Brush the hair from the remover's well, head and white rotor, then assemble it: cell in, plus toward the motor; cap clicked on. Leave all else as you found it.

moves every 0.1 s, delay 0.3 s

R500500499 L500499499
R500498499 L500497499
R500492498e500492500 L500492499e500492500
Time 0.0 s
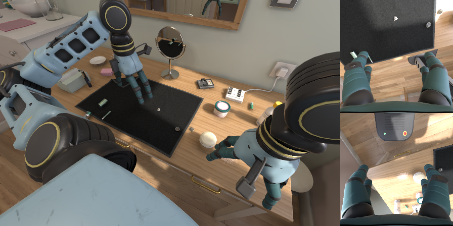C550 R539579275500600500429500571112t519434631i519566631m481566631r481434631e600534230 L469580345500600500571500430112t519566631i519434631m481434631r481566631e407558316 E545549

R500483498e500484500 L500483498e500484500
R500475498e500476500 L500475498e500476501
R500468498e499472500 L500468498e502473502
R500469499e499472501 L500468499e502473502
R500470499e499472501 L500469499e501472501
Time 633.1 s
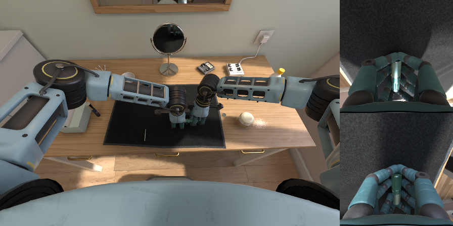C560 R532646324494599487501487401000t519498629i519507632m481516631r481484632e596562296 L510647324507599513499487599000t519507627i519498625m481483631r481515631e438561304 E500560

L498500499
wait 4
R499499499 L499499499
Lt500479486i500527478
Li500526478
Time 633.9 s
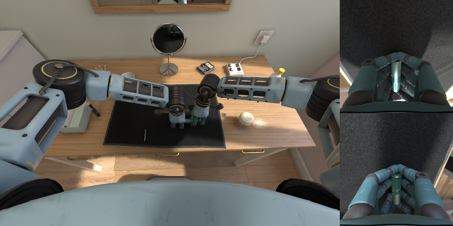C560 R532646324493599487501488401000t519498629i519507632m481516631r481484632e596562295 L510647324507599513499487599000t519507627i519498625m481483631r481515631e437561304 E500560

Lt500480486
Lt500481486i500525478
Lt500485489i500520483m500542471r500459471
Lt500490494i500512490m500535479r500466479
Lt500496498i500504496m500527486r500473486
Lt500503502i500495502m500518493r500482493
R500500499 Lt500509504i500487505m500508497r500492497
R501500499 L499501499t500509504i500487506m500507498r500493498
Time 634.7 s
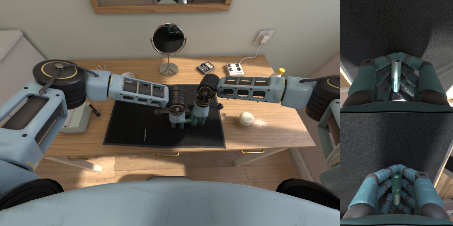C560 R531646324494599487501487401000t519498629i519507632m481516631r481484632e596562296 L510647324507599513499487599000t519508626i519498624m481483631r481516631e437561304 E500560

R501501499 Lt499500500i500498501m500515494r500485494
R501502499 L498502499t499484492i500521488m500533482r500468482
Lt500473483i500537473m500545467r500455467
R501501499 L498501499t500478486m500546466r500454465
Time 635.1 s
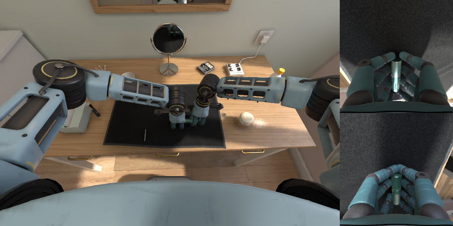C560 R532647324494599487501488401000t519498629i519507632m481516631r481484632e596562295 L510647324507599513499487599011t519515630i519488628m481482632r481517632e437561304 E500560

Lt500486492i500520486m500540473r500460473
Lt500492496i500512493m500533481r500467481
Lt500498500i500504498m500525488r500475488
Lt500504502i500495502m500516494r500484493
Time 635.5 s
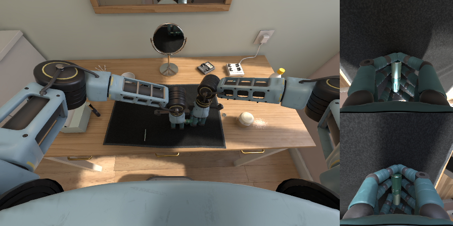C560 R532647324493599487501488401000t519498629i519507632m481516631r481484632e596562295 L510647324507599513499487599000t518507626i519497624m481483631r481516631e437562304 E500560

Lt500510504i500487505m500507498r500493498
Li500488505m500507498r500493498
Lt500499499i500501500m500517493r500483493
Lt500482491i500524487m500534481r500466481
Lt500472483i500537472m500546466r500454465
Lt500478487i500530477m500546466r500454465
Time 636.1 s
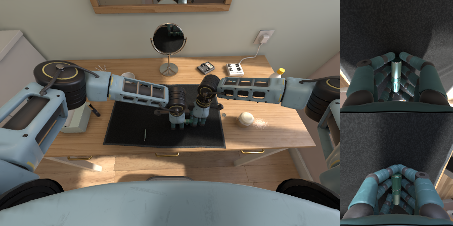C560 R532647324493599488501488401000t519498629i519507632m481516631r481484632e596562295 L510647324507599513499487599013t518516630i519486628m481482632r481517632e437562304 E500560

Li500527479
Lt500481489i500525480m500545466
Lt500486492i500520486m500540473r500459472
Lt500492496i500513492m500534481r500466480
Lt500498499i500505497m500526487r500474487
Lt500504502i500496502m500517493r500483493
Lt500510504i500487505m500507498r500493498
Li500487505m500506498
Lt500495498i500506497m500522490r500477490
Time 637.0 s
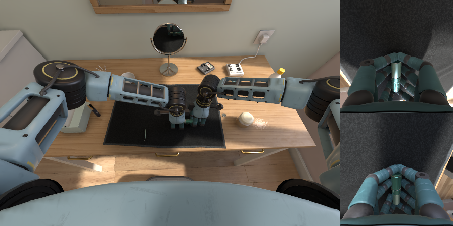C560 R532647324493599488501488401000t519498629i519507632m481516631r481484632e596562295 L510647324507599513499487599000t518508626i519497624m481484631r481516631e437562304 E500560

Lt500479489i500527483m500538477r500461477
Lt500472483i500536472m500546465r500454464
Lt500480488i500527479r500454465
Li500526481
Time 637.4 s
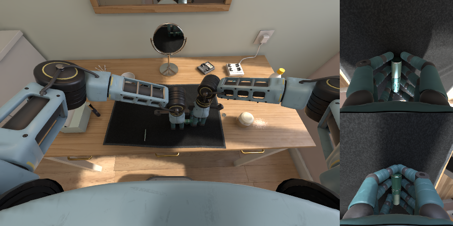C560 R532647324493599488501488401000t519498629i519507632m481516631r481484632e596562295 L510647324507599513499487599010t518515629i519488628m481483631r481517632e437562304 E500560

Lt500483489i500523483m500544468r500456467
Lt500488493i500516489m500537476r500463476
Lt500494497i500509495m500530484r500470484
Lt500500501i500501500m500522490r500478490
Lt500506503i500491504m500512496r500488496
Lt500509504i500487505m500507498r500493498
Rt500527482i500457463m500457469r500544468 Lt500508503i500488505m500506498r500494498
R499499499t500511492i500474481m500472484r500529483 Lt500509502i500487504m500500499r500500499
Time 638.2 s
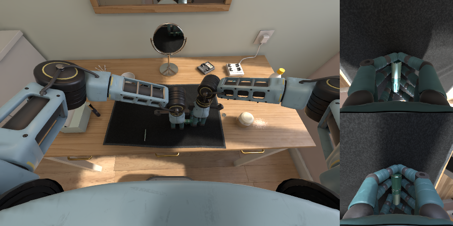C560 R532647324493599488501488401000t519498629i519507632m481516631r481484632e596562295 L510647324507599513499487599000t518509627i519496624m481483631r481516632e437562304 E500560

Rt500486501i500505497m500498497r500502497 L500500499t500513501i500485502m500493499r500508499
Rt500474502i500522500m500512500r500488500 Lt500514500i500485501m500489499r500511499
Rt500476502m500514500r500486500 Lt500509500i500488501m500490500r500510500
Rt500483501i500520501m500514501r500487500 Li500490501r500506500
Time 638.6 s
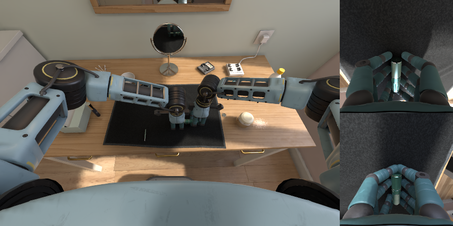C560 R532647324493599488501488401000t519497629i519507631m481516631r481483631e596562295 L510647324507599513499487599021t518520631i519482630m481481631r481518632e437562304 E500560

Rt500491500i500509500m500506500r500494500
Rt500494500i500503500m500501500r500499500 Lt500499500m500499500
Rt500495500 Li500494502
Rr500501500
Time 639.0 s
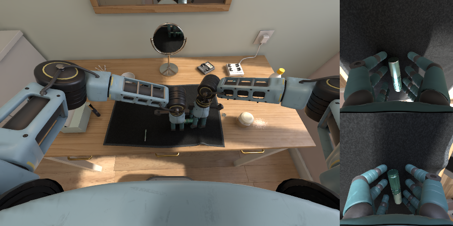C560 R532647324494599488501488401041t519472631i519529631m481530631r481470631e596562295 L510647324507599513499487599043t518531631i519472630m481471631r481529631e438562304 E500560

Ri500499500
Rt500503500i500493499m500494499r500506499 Lt500499500i500495501
Rt500508499i500487497m500488498r500512498
Rt500512498i500483495m500484496r500517496 Li500495501
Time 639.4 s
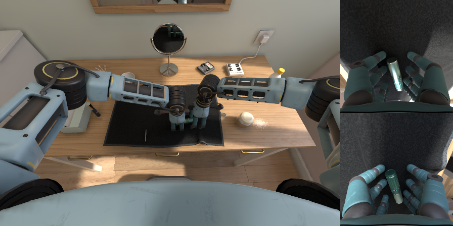C560 R532647324494599488501488401044t519469631i519529631m481530631r481470631e596562296 L510647324507599512499488599042t518530631i519471631m481471631r481529631e438562304 E500560

R500498499t500508499i500490498m500490498r500511498 L498498499
R502492499t500496501i500509502m500508502r500492502 L496493499
R505483499t500492502i500515503m500513502r500487502 L492485499
R509473499i500513502m500512502r500487502 L487473499
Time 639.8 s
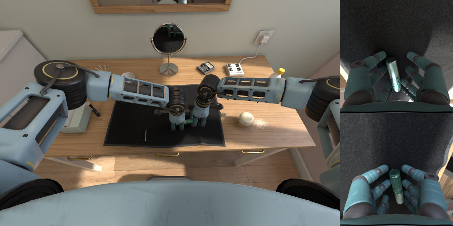C560 R532647324494599488501488401021t519478629i519516628m481518629r481482629e596562295 L510647324507599512499488599042t518529631i519471631m481471631r481529631e438562304 E500560

R512462499501500500500m500505501r500494501 L483462499499500500500i500502500
R516453498503500500500m500501500r500499500 L478452500497500500500i500504499
R517447498506500500500 L476448500494500500500
R517448498508500500500 L476448500492500500500
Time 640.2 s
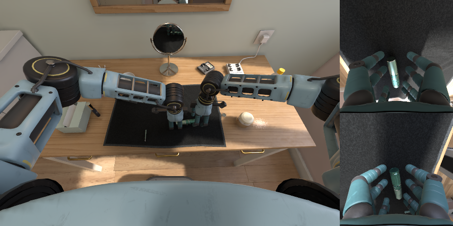C560 R534640324493599488501488401040t519472631i519528631m481530631r481470631e600559294 L507640324507599513499488599046t518529631i519467632m481471631r481529631e432557304 E500560

R515454498508500500500 L479453500491500500500
R513464499506500500500 L483463500492500500500
R509474499504500500500 L488473500
R505485499 L493485500
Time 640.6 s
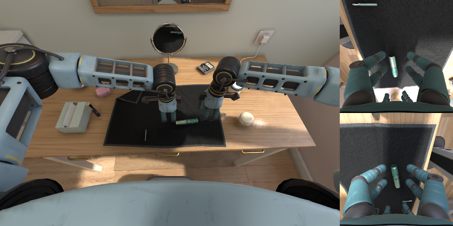C560 R540623324493600496501496400041t519472631i519529631m481529631r481471631e608551288 L499623324508600505499495600042t518529631i519471631m481471631r481529631e423549302 E500560

hold
hold
L499499499
hold
